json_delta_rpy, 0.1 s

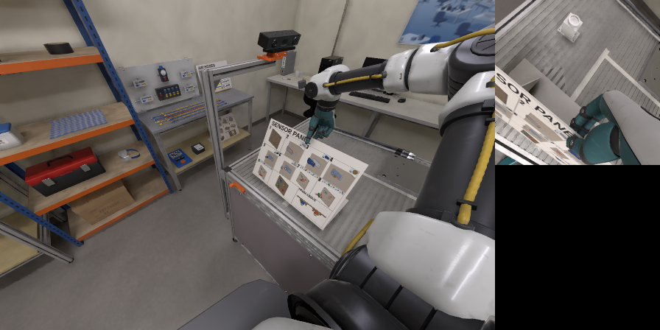R 414 -524 1179, -12 49 -86, 22 -83 -50, 0, tips 16 39 124, 23 51 124, 6 50 125, -10 43 56, -22 42 51. Base. Head -30 42. Camera 65 -48 1544, 64 -37 -67, -50 -87 0

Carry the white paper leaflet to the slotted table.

{"arm": {"position": {"x": 0.0, "y": -0.1, "z": -2.1}, "thumb": {"thumb_x": -1.1, "thumb_y": -0.4, "thumb_z": -0.1}}}
